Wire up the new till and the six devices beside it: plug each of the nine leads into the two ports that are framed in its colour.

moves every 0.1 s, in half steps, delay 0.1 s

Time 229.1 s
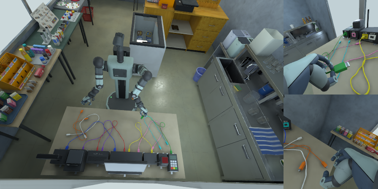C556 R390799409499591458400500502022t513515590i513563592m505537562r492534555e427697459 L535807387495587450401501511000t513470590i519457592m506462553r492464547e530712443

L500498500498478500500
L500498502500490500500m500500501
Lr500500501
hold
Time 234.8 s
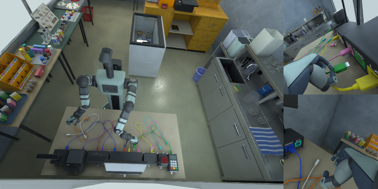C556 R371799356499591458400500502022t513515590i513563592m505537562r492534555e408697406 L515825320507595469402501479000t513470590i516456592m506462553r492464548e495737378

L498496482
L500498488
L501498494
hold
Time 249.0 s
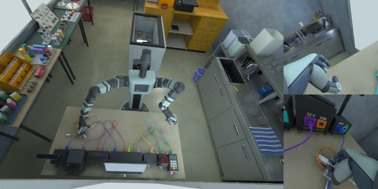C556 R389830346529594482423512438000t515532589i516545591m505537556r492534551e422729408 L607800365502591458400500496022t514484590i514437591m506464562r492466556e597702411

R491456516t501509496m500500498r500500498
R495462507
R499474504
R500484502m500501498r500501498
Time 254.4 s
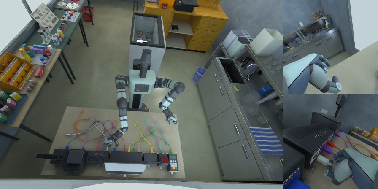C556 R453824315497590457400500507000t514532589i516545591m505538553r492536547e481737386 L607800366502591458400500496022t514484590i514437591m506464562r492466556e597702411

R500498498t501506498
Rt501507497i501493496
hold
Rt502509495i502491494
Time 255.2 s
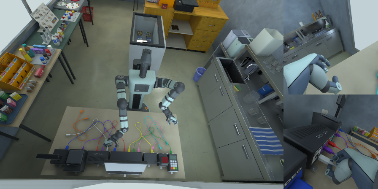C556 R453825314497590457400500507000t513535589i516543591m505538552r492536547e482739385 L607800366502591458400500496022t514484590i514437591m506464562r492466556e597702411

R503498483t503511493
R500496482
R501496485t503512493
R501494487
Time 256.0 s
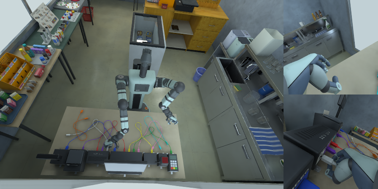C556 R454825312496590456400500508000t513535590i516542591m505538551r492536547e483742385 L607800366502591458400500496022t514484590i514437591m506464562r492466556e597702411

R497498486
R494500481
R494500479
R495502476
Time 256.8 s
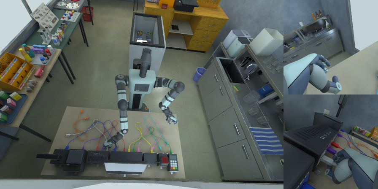C556 R453826311496590456400500508000t513535590i516542591m505538550r492536547e483745384 L607800366502591458400500496022t514484590i514437591m506464562r492466556e597702410

hold
hold
R498496492
R498498502
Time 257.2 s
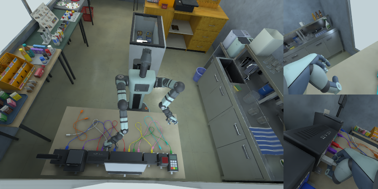C556 R453826311496589455400500508000t513535590i516542591m505538550r492536547e482744384 L607800366502591458400500496022t514484590i514437591m506464562r492466556e597702410

R499498506
R500498510
R500496510t502506496i501494495m500499504r500499502
Rt501496500i499505499m500499505r500499504
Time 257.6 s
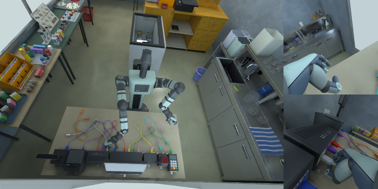C556 R453827311497590456400500507000t513535590i516542591m505538552r492536547e482742385 L607800365502591458400500496022t514484590i514437591m506464562r492466556e597702411

Rt501488501i498514500m500498507r500497506
Rt501487502i498514501m500498508r500498506
Rt501487501i498512500m500500508r500500505
Rt500494500i499505500m500502508r500500503
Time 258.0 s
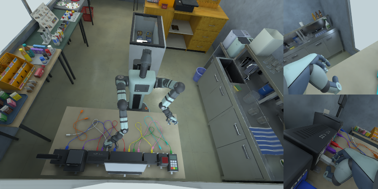C556 R453826312497590456400500507007t514525591i515555592m505534558r492533553e482741385 L607800365502591458400500496022t514484590i514437591m506464562r492466556e597702411

Rt500498500i500501500m499503507
Rt500501500m499503506r500500501
R496502511494496499500m499503505
R498502519488492500500i500499500m500503504
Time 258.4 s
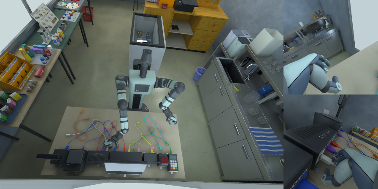C556 R453826312497589455400500507013t514521591i514558592m505536563r492534555e482740385 L608800365502591458400500496022t514484590i514437591m506464562r492466556e597702411

R497498515490494500500
R497492507
R498486502m500502502
R500486502m500501500
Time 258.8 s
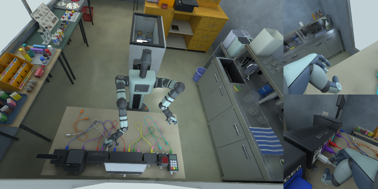C556 R453825314498587450400500504013t514522591i514557592m505538566r492534556e481736386 L607800365502591458400500496022t514484590i514437591m506464562r492466556e597702411

R501490504m500498497
Rm500498496
hold
hold
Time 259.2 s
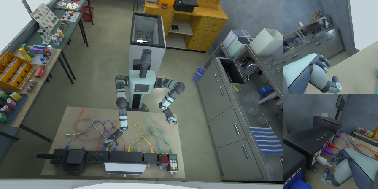C556 R453823314498587450400500503012t514522591i514557591m505537563r492534556e481735386 L607800365502591458400500496022t514484590i514437591m506464562r492466556e597702411

R500498500
R500498498t500502500i500498500
Rt500505500i500495500
hold
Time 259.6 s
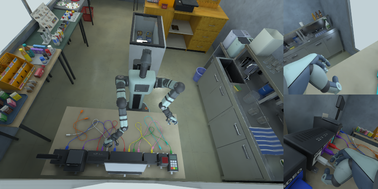C556 R453823314498587450400500503011t514523591i514556592m505537563r492534556e481736386 L607800365502591458400500496022t514484590i514437591m506464562r492466556e597702411

R500498502i500495500
Ri501495500
Rt500501500i500495500
Rt500502500i500495500
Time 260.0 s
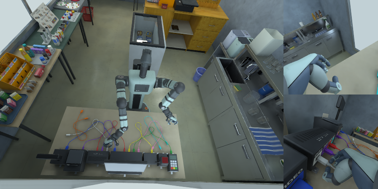C556 R453823314498587450400500503004t514527591i515550592m505537562r492534556e481736386 L607800365502591458400500496022t514484590i514437591m506464562r492466556e597702411

Rt500502500i500500499
Rt500503500i500501500
Rt500504500
Rt500504500
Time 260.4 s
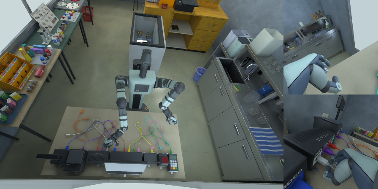C556 R453823314498587450400500503001t514530591i515550592m505537563r492534556e481736386 L607800365502591458400500496022t514484590i514437591m506464562r492466556e597702411

Rt500504500
Rt500504500
Rt500504500
Rt500501498i500497498
Rt501506496i501492496m500500498r500500498
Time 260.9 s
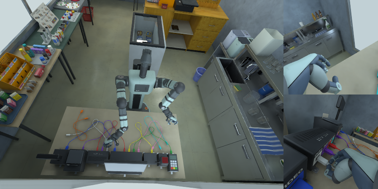C556 R453823314498587450400500503000t514534590i515549592m505537562r492534555e481736386 L607800365502591458400500496022t514484590i514437591m506464562r492466556e597702411

Rt501503497i501494497m500500497
R500498498r500500497
R501496494t501505498i501494498m500500497
R504494489t501506497i501494497r500500498
R505496487i501493497m500500498r500501498
R505496485
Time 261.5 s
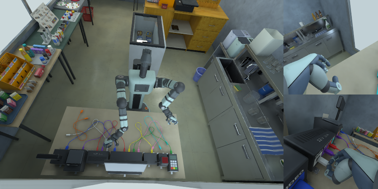C556 R453822313498587451400500504000t514534590i515549592m505537558r492534552e481736386 L607800366502591458400500496022t514484590i514437591m506464562r492466556e597702411

R504496481t502507496i502491495m500500498r500501498
R504496481
Rt502509495i502490495
hold
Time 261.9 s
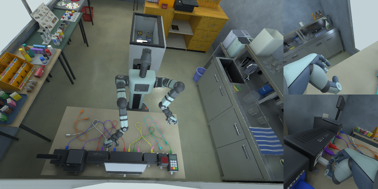C556 R453822313498587451400500505000t514534590i515550592m505537556r492535550e482738386 L607800366502590457400500496022t514484590i514437591m506464562r492466556e597702411

Rt502510495i502489495m500500499r500500499
R505498483t502510494i502488494
R500498492
R498498500t502508495i502490495m500500499
R498498502t501503499i501497499m500501500
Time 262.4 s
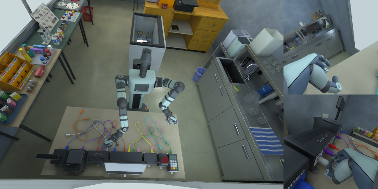C556 R453822313498587451400500504000t514534590i515549592m505537555r492535549e481736386 L607800366502591458400500496022t514484590i514437591m506464562r492466556e597702410

Rt500499500i500501500m500500501
Rm500500501
Ri500502500
Rt500498500
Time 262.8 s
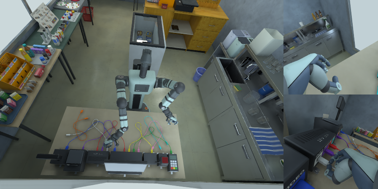C556 R453822313498587450400500504000t514533590i515550591m505537556r492535549e481736386 L607800365502591458400500496022t514484590i514437591m506464562r492466556e597702411

Rt500496500i499504500
Rt500495500i499506500
Ri499506500
Rt500496500i500502500m500500502r500499502
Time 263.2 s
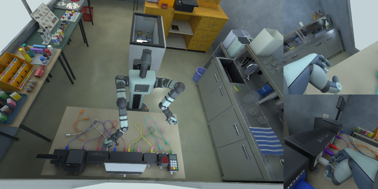C556 R453822313498587450400500503003t514530590i515553591m505537556r492535549e481736386 L607800365502591458400500496022t514484590i514437591m506464562r492466556e597702411

R499498504i500499500m500499504r500499504
R499492506i500498500m500500505r500499505
R500482510t501498500i500498500m500500504
R500468520r500500503
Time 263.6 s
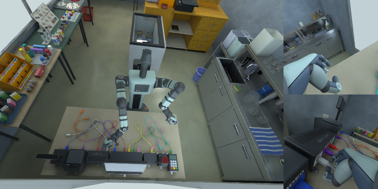C556 R453821313498587450400500503007t514526590i515555591m505537560r492534553e481734386 L607800365502591458400500496022t514484590i514437591m506464562r492466556e597702411

R500456531500498500500t501497500i500502500
R492448542500490500500t500496500i500503500m500500501e489432525
R482450551500480500500e476424532
R466462554502466500500
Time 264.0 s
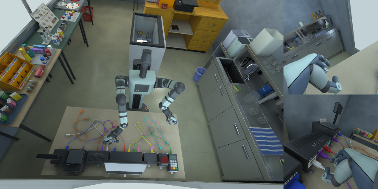C556 R453813319500587450400500500010t515524590i515556591m505537562r492534555e479723390 L607800365502591458400500496022t514484590i514437591m506464562r492466556e597702411

R454478554502454500500
R445490552502446498500
R441494549502442498500
R440496547500438500500
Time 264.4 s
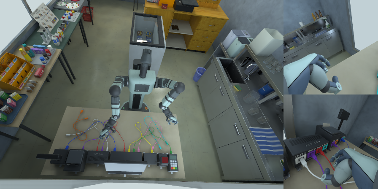C556 R442807332519587455407501462013t515522590i515557591m505537562r492534555e458707401 L607800365502591458400500496022t514484590i514437591m506464562r492466556e597702411

R440496547500438500500
R440494547500438500500
R442494545500436500500
R444494544498434500500
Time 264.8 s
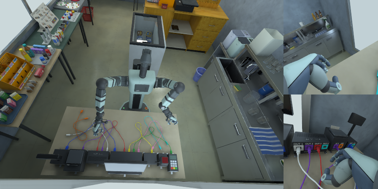C556 R431807341535587466430501429013t514522590i515557591m505537562r492534555e438706411 L607800365502591458400500496022t514484590i514437591m506464562r492466556e597702411

R446494544498436502500
R446494544500436502500
R446494544500436500500
R444496546498436500500
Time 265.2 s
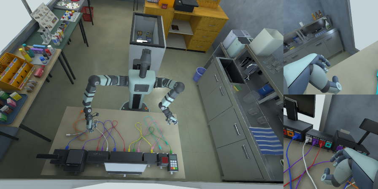C556 R416806353547588489477500403013t514522590i515557591m505537562r492534555e419715422 L607800365502591458400500496022t514484590i514437591m506464562r492466556e597702411

R446496546498438500500
R453496540500446502500
R462496534500454502500
R475494526500466500500
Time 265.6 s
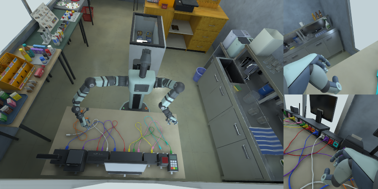C556 R405806362546588510521500402013t514522590i515557591m505537562r492534555e410729426 L607800365502591458400500496022t514484590i514437591m506464562r492466556e597702411

R483496518500480500500
R494496509500490500500
R501496504
hold
